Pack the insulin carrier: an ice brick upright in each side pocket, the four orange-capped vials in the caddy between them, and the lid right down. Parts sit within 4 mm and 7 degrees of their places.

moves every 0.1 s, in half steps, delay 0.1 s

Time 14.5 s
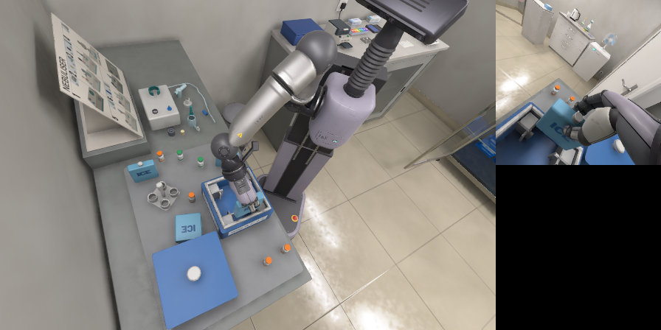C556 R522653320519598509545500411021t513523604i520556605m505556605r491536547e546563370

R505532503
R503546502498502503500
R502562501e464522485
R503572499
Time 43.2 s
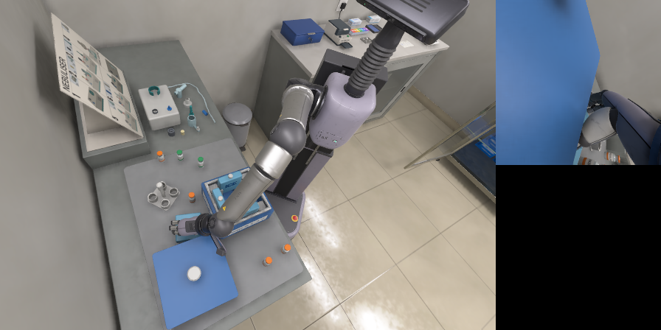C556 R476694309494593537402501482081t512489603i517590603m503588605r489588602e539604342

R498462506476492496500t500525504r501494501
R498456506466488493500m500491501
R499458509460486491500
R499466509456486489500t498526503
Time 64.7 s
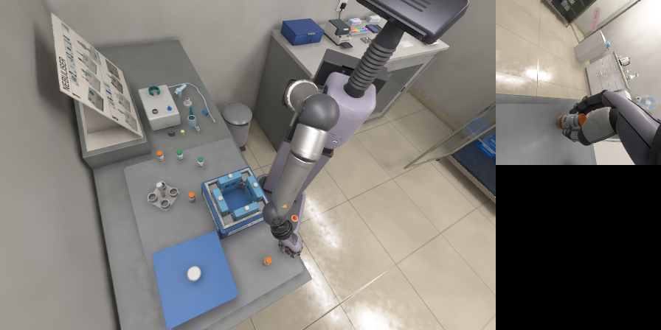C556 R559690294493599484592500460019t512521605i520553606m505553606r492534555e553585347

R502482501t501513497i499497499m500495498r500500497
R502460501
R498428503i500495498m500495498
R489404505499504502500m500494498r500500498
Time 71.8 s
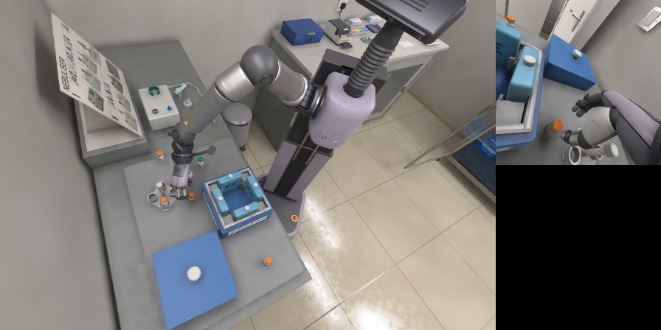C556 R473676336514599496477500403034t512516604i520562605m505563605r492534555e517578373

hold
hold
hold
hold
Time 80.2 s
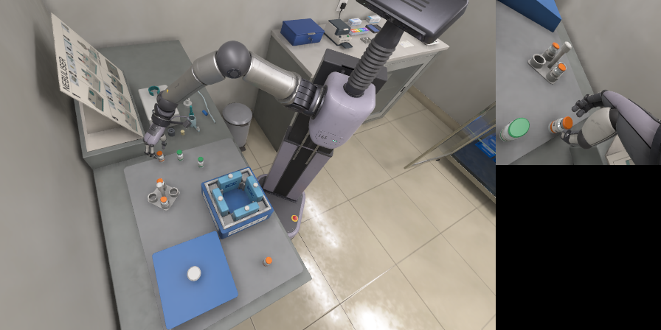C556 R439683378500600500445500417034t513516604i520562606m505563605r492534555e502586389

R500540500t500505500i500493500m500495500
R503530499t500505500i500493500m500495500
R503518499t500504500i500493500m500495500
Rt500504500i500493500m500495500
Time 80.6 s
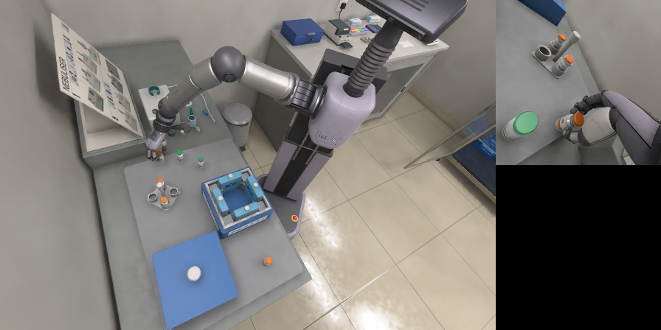C556 R439690378500600500445500417023t513521604i520555606m505558605r492534555e499591391

Rt500504500i500493499m500495500
Rt500499500i499498499m500495500
Ri499499499m500495500
R503496499t500503499i499497499m500499499
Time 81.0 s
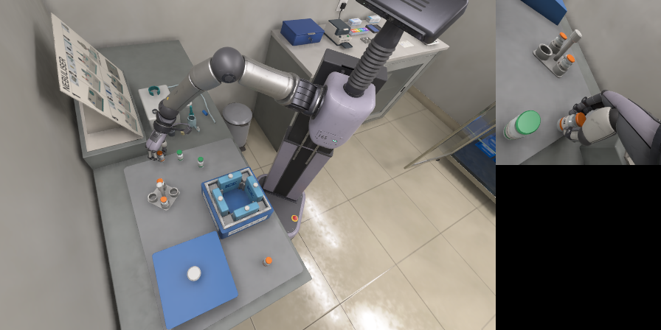C556 R439690378500600500445500417019t512520605i520551606m505552606r492534555e499592391

R503482499t501510498i499495499m500499499
R503462495500498500500t501514497i499493498m500497498r500500497
R503434485500494500500
R504412473500490500500m500495498e531458480
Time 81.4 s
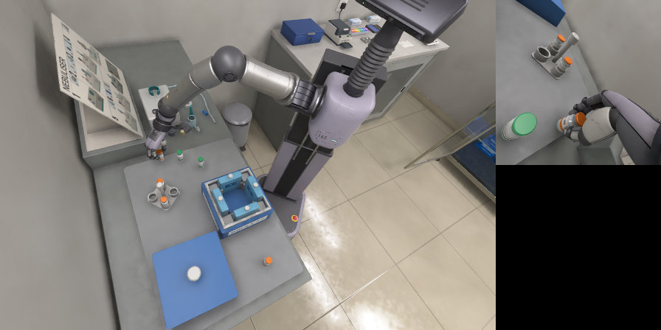C556 R439687378500600500445500417016t512523604i520551606m505552605r492534554e499590390

R505400450500484500500i499493498r500500498
R506398429500476500500t502512497r500500498
R506410404500468500500r500500498
R507428385500462500500t502513497r500500498
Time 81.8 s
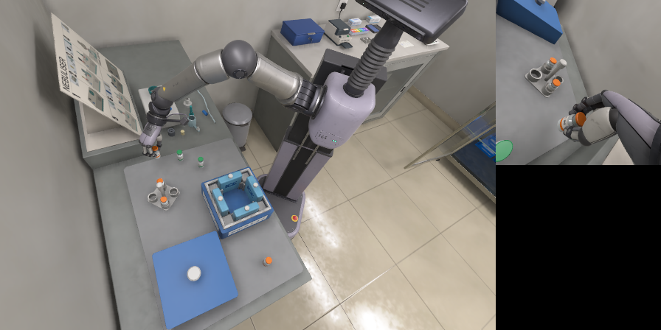C556 R439672369499600500454500411016t512523604i520551606m506552605r492534551e505583385

R507450371500456500500i498492498m499495498r500500498
R507472366500454500500r500501498
R508504369500454500500i498492497
R507534381500458500500m500494498r500501499e477570467
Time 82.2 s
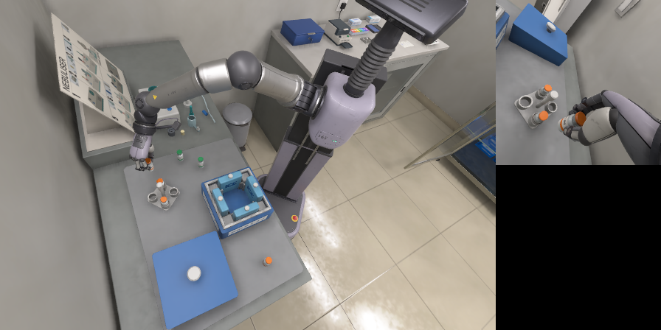C556 R440664349499600500476500403016t512523605i520551606m505552605r492534548e508585377

R507566417498472499500t502514496r500501499
R504584456t502515495i499491497m500494497
R503580485r500501499
R502560497499498502500t502515496
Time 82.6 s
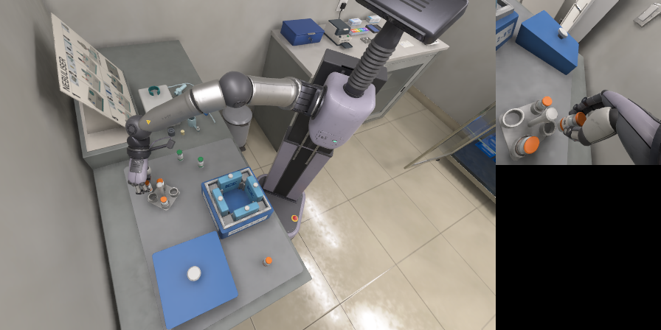C556 R440675335500600500492500400015t512523604i520550606m505552605r492536547e504596372

R503536499
R503520502
R503510502
hold
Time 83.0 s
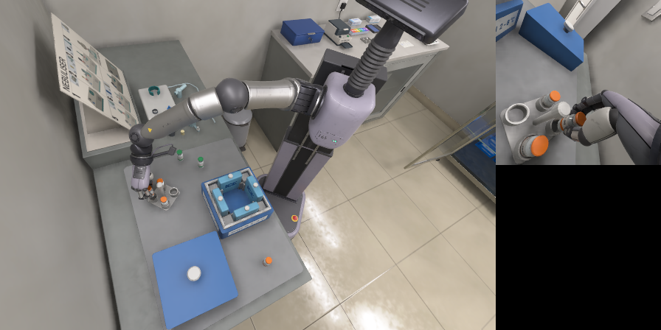C556 R440681335500600500492500400015t512523604i521550606m505552605r492536547e503601372

hold
hold
hold
R503504499501500496500
R503512499501500491500
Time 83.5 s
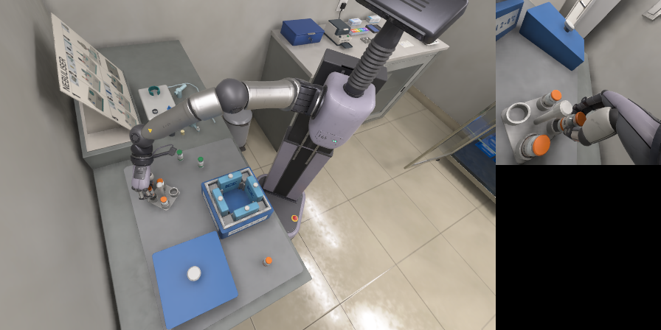C556 R440682335500600500492500400015t512523604i521550606m505552605r492536547e503601372

R501520498501500491500
R503526499
R503528499499500497500
R503526499
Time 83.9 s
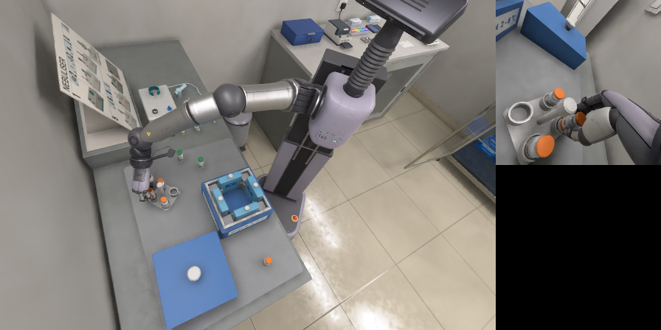C556 R440686335504600501492501400015t512523604i521550606m505552605r492536547e501606372

R502522501
R502518501
R503512499t503515496m500494498
hold
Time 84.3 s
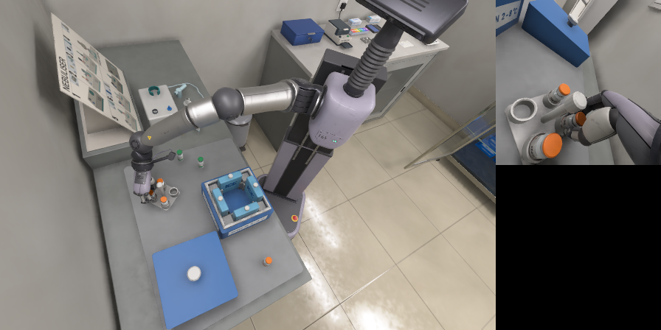C556 R440689335504600500492501400015t512523604i521550606m505551605r492536547e500609372

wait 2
R502500501t502512497i498493498m500496498
R503498502t501504499i499498499m500499499
Rt500499500i500501500m500501500
R502494501t500498500i500502500m500502500
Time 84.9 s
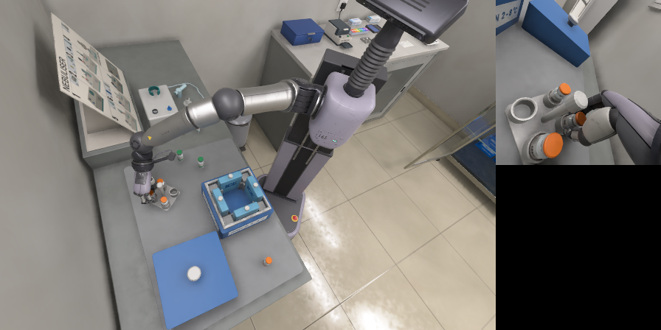C556 R440689335504600500492501400017t512522604i521551606m506553605r492536547e500609372

R502480501t500497500i500503500m500503500
R502460501t500499500i500500499m500501500
R503430499t500496500i500506500m500505500r500500501
R507406497t501495500i500510500m500508500r500499504
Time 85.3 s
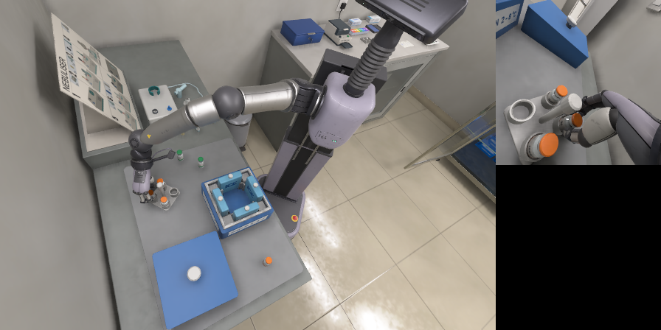C556 R440686335504600500492501400021t512520604i521553605m506555605r492536547e501607372

R524398490500496500500t501496500r500498505e529426501
R545402480501490503500i499505500r500498506
R578426464501480506500
R607454450500474507500r500500503
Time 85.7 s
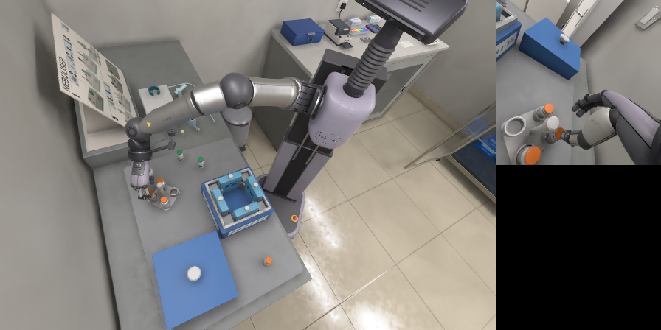C556 R446669332503600500497501400034t513516604i520563606m506563605r492534553e507593371

R627476440500468507500r500500502
R635488435500466507500e570440473
R637494436500466507500
R637498436499466509500t500501500
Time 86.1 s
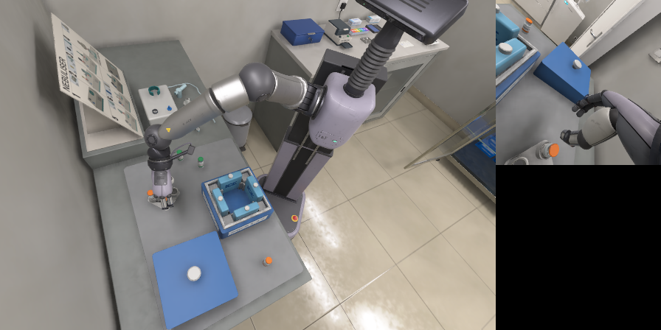C556 R464666323499600500513501401035t513515604i520563606m506563605r492534555e516584366

R637500436497466508500
R637500436497466508500
R637502436497468508500e561476482
R637506436497468508500
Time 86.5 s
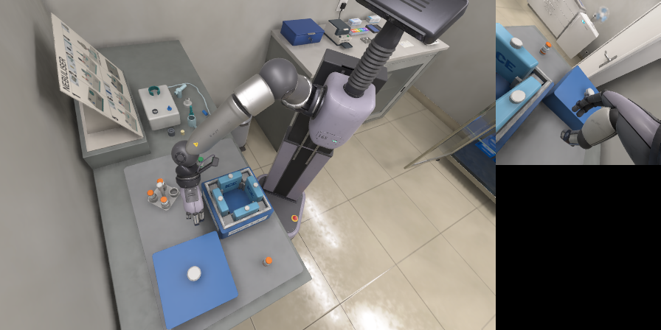C556 R486667312494600498531500405034t513516604i520563606m506563605r492534555e528577362

R637508436497466505500
R637508436497466505500
R637512436495466507500
R637514436495468507500e553502476
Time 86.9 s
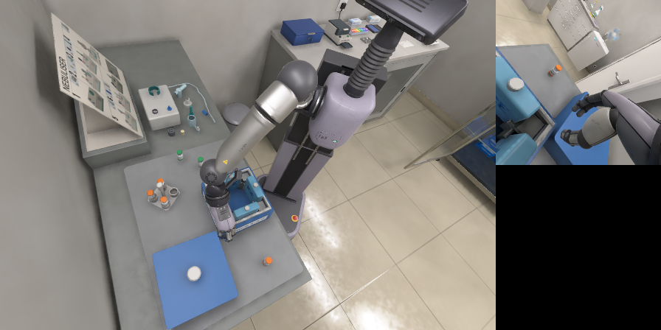C556 R508668301491599495549500413034t513516604i520563606m506563605r492534555e538575359

R635520438495468507500
R633524439494468505500
R623532442494470505500
R609536449495472504500
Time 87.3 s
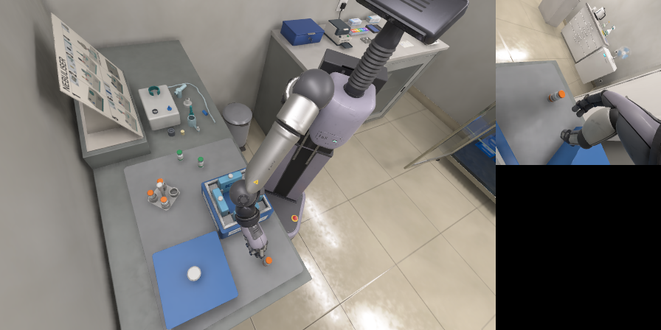C556 R531672289488599490565500424034t513516604i520563606m506563605r492534555e549577353

R581538464496480502500
R552532478497488501500
R528524491497494501500
R513516495
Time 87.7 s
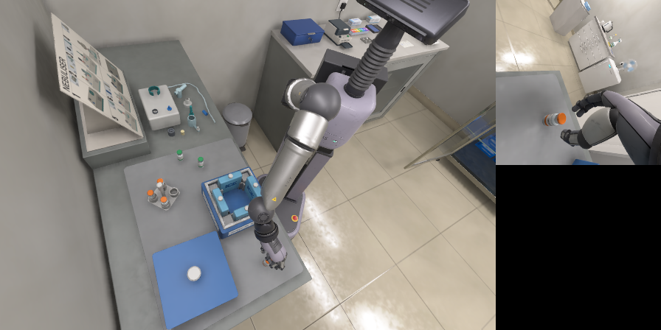C556 R542678284488599488572500430034t513516604i520563606m506563605r492534555e552581350

hold
R506502499500498500500
hold
hold
